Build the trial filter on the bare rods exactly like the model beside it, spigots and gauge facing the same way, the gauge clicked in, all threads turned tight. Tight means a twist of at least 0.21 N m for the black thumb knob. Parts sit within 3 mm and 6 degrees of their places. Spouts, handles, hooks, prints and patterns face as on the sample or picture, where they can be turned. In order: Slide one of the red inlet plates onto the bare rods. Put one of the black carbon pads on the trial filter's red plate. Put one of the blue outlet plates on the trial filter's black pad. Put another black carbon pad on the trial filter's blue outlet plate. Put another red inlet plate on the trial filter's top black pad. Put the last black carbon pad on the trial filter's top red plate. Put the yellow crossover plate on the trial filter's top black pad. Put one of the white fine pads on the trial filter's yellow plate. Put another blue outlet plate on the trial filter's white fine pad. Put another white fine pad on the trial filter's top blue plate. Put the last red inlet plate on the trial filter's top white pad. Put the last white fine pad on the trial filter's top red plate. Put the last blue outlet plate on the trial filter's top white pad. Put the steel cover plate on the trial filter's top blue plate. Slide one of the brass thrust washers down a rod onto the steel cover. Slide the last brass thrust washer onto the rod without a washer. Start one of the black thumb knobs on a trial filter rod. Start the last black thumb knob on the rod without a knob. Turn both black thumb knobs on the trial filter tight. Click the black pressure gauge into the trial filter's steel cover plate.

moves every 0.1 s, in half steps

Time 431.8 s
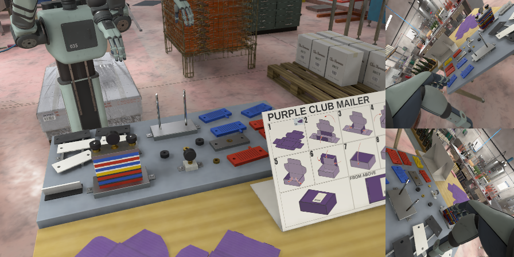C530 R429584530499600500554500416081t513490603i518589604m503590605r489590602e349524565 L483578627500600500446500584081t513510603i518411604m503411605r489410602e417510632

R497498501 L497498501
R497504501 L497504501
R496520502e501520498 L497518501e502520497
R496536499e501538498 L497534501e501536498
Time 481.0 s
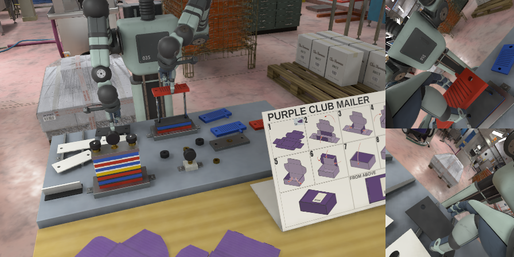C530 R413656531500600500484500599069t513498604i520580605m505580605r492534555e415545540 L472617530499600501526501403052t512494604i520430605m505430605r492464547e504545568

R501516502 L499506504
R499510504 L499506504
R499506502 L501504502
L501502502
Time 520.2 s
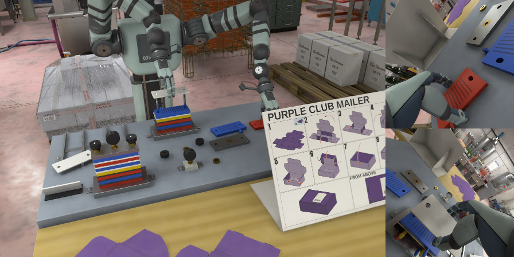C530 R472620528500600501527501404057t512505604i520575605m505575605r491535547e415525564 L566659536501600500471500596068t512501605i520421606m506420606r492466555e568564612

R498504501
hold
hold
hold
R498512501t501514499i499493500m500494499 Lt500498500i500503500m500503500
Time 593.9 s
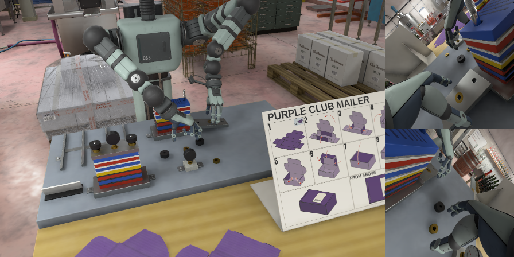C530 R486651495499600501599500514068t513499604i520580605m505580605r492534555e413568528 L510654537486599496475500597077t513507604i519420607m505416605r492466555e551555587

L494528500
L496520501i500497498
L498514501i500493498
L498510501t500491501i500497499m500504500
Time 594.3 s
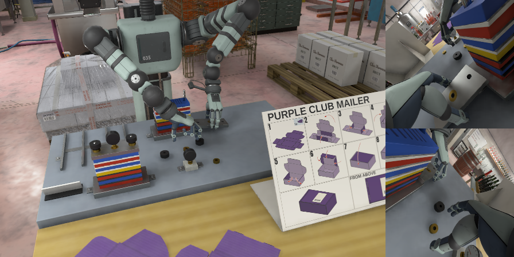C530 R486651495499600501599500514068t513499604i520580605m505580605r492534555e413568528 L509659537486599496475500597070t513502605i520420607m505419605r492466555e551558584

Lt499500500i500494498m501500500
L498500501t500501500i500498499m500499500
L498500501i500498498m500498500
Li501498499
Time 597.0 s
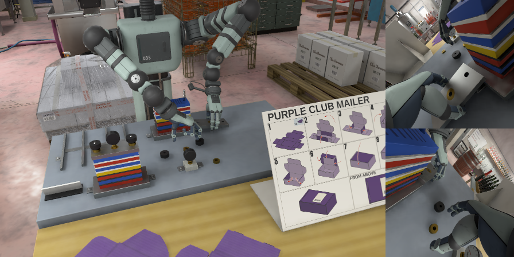C530 R486651495499600501599500514068t513499604i520580605m505580605r492534555e413568528 L509660537485599496475500597053t514491605i519425607m504426605r492466548e551559583

hold
hold
Lt500468492m500524494r500499499
hold
hold
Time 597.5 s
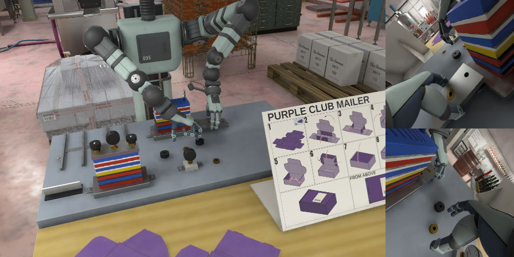C530 R486651495499600501599500514068t513499604i520580605m505580605r492534555e413568528 L509660537486599497475500597053t513492605i519425607m505426605r492464547e550559583

L496496501
hold
hold
hold
L499492502
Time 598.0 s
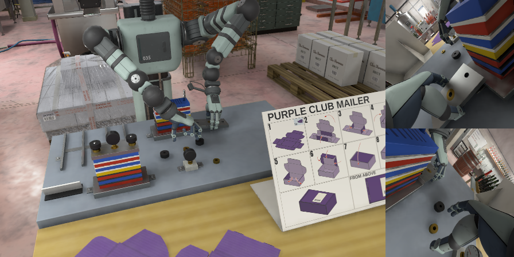C530 R486651495499600501599500514068t513499604i520580605m505580605r492534555e413568528 L509660536486599497475500597053t513492605i519425607m505426605r492464547e550559582

L499490502499500498500
L501484502500500494500
L501478504502500492500
L501472504503500490500
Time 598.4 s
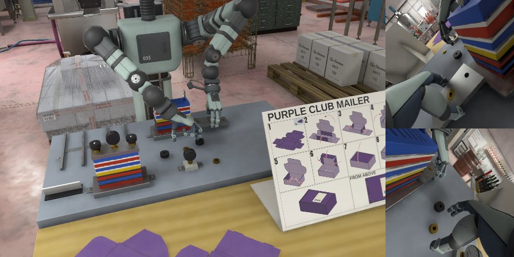C530 R486651495499600501599500514068t513499604i520580605m505580605r492534555e413568528 L509658537490600498475499597053t513492605i519425607m505426605r492464547e548556582

L501466504503502488500
L503466503501502488500
L503470505501500490500e485482502
L503476505503500490500e489488501
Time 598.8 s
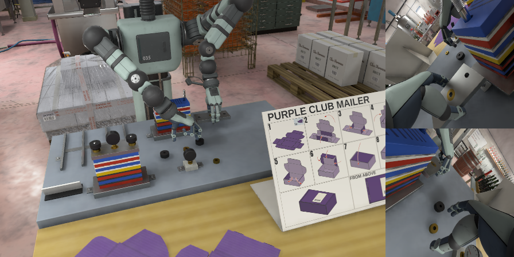C530 R486651495499600501599500514068t513499604i520580605m505580605r492534555e413568528 L511652538498600500476500597053t513492605i519425607m505426605r492464547e543550582

L503480503502500492500e487486500
L501486502e491490502
Le498498501
hold
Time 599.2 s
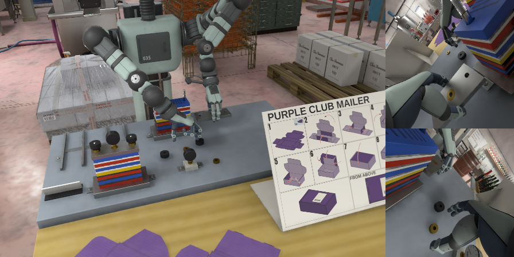C530 R486651495499600501599500514068t513499604i520580605m505580605r492534555e413568528 L511651538501600501476500597053t513492605i519425607m505426605r492464547e542548582

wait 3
L497494503
L497496503500502500500
hold
hold
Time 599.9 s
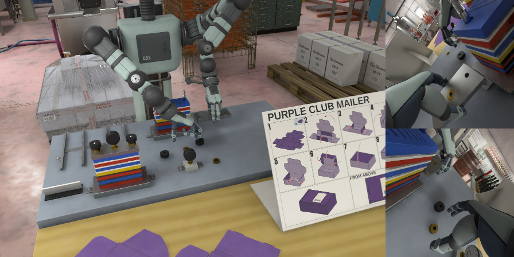C530 R486651495499600501599500514068t513499604i520580605m505580605r492534555e413568528 L511651538501600501477499597053t513492605i519425607m505426605r492464547e542549582

hold
L498480501
L496466501
L493452502
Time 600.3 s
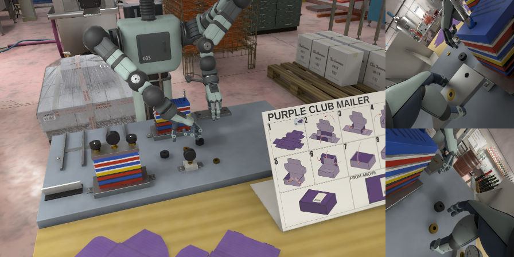C530 R486651494499600501599500514068t513499604i520580605m505580605r492534555e413568528 L511648538501600501477499597053t513492605i519425607m505426605r492464547e542546584

L493446502
L494442500
L496442501
L495440503
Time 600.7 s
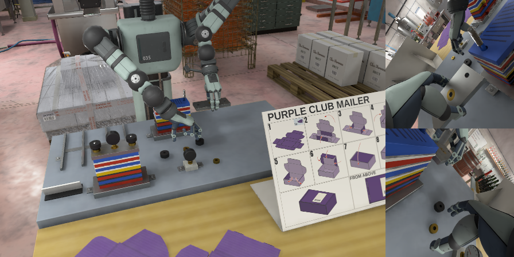C530 R486651495499600501599500514068t513499604i520580605m505580605r492534555e413568528 L511637538501600501477499597053t513492605i519425607m505426605r492464547e541539591

L493440502
L494442500499500502500
L494442500
L489442501
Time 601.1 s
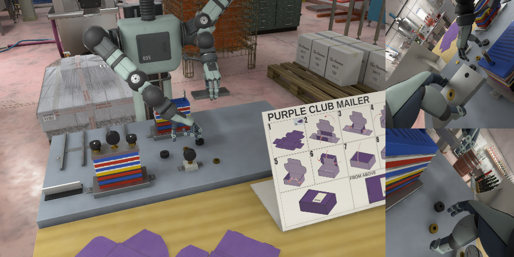C530 R486651495499600501599500514068t513499604i520580605m505580605r492534555e413568528 L510626537500600501477499597053t513492605i519425607m505426605r492464547e540533600

L484444499
L470452495
L459462492
L448476491
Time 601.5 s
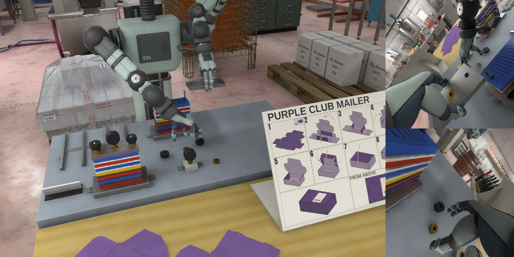C530 R486651495499600501599500514068t513499604i520580605m505580605r492534555e413568528 L504617536501600501477499597053t513492605i519425607m505426605r492464547e535528603

L443488489
L443496489501498498500t502467492i499509500m500523494r500499500
L444496492
L444496492
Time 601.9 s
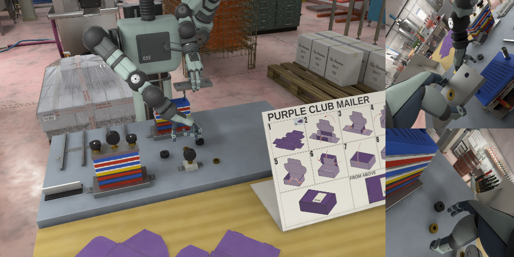C530 R486651494499600501599500514068t513499604i520580605m505580605r492534555e413568528 L492617534502600501476499597053t513492605i519425607m505426605r492464547e523525596

L444496492
L445496490e455506470
L445496490
L450496492
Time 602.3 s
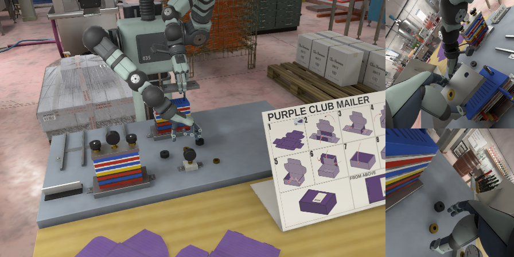C530 R486651495500600501599500514068t513499604i520580605m505580605r492534555e413568528 L480617531502600502476499597053t513492605i519425607m505426605r492463547e512526591

L456496493
L470496497
L479494500
hold
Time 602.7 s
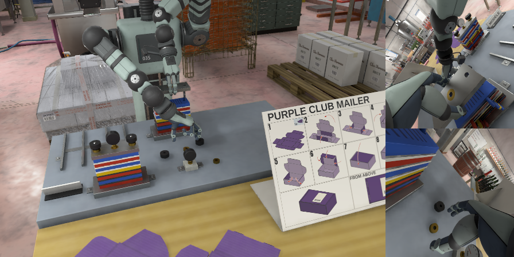C530 R486651494500600501599500514068t513499604i520580605m505580605r492534555e413568528 L472618530502600502476499597053t513492605i519425607m505426605r492463547e506526588

hold
L501494502
hold
hold
hold
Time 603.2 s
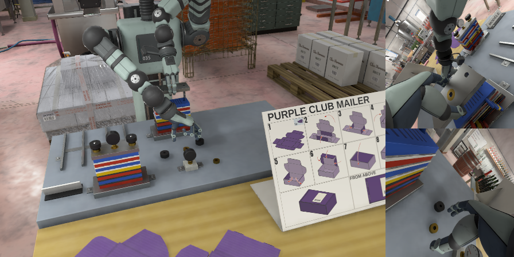C530 R486651494500600501599500514068t513499604i520580605m505580605r492534555e413568528 L472618530501600502476499597053t513492605i519425607m505426605r492463547e505526588

hold
hold
L501492504
L503492505
hold
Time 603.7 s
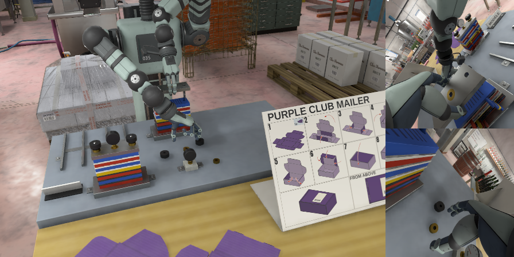C530 R486651494500600501599500514068t513499604i520580605m505580605r492534555e413568528 L473618530502600502476499597053t513492605i519425607m505426605r492463547e506526589

hold
hold
R499504502t500505500i500496500m500496500 L498496501501500498500
R499512502t500508500i500492500m500493500 L496498501503500497500
R499514502t500511500i500490500m500490500 L498502501
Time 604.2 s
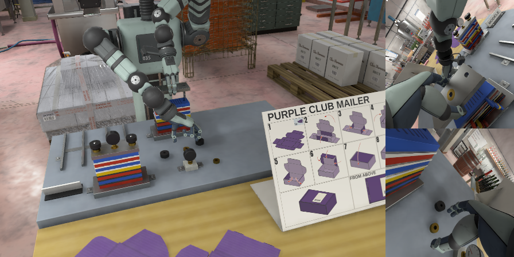C530 R486653494500600501599500514061t513503604i520576605m505576605r492534555e413569528 L472618530503600503476498597053t513492605i519425607m505426605r492463547e505526588

R499514504t500512500i500489500m500489500 L499504502
R499514504t499511500i500489500m500489500 L501502504t500467492
R501514502t499504500i500495500m500495500 L499500504
R501514502t500503500i500496500m500495500 L499500504
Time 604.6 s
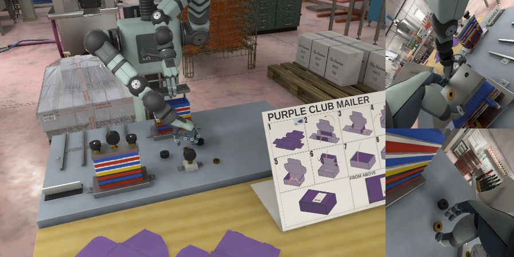C530 R486656494500600501599500514037t512515604i520564605m505564605r492534555e414571528 L472620530503600503476498597053t513492605i519425607m505426605r492463547e504527587

R499516502t501500500i499499500m500499500 L499500502
R499514502t501506499i499496499m500496499r500500499 L499498502
R499512504t500501500i500499500m500499500r500500501
R499508504t500504500i500498500m500498500r500499500
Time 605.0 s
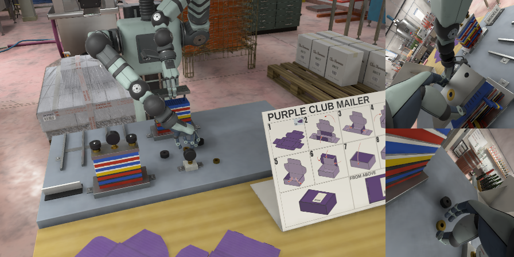C530 R486660494500600501599500514031t513518604i520561605m505561605r492534555e415574527 L472621530503600503476498597053t513492605i519425607m505426605r492463547e504527586

R499506504t500509499i500495500m500495499r500500498
R499504504t500499500i500501500m500501500r499500500
R499504502r500500501
R499502502m500503501
